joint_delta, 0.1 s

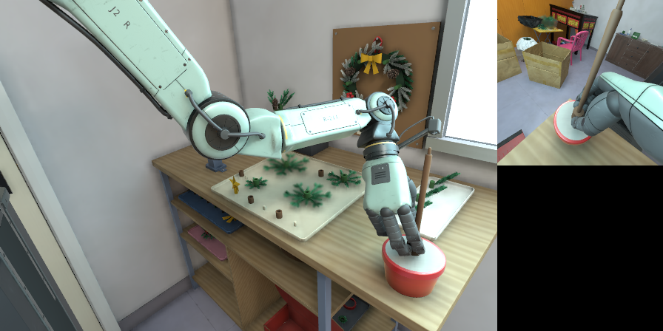R joints 11 22 65 -39 -105 146, 537 -247 104, 17 -34 -93, -89 -45 0, 18, tips 19 37 148, 30 74 150, 8 74 149, -14 52 68. Torso joints 833. Camera 73 -480 521, 44 78 -44, 84 -54 -12

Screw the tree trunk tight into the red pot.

R504514482512487523485t502511497i499494498m500496498r500500500
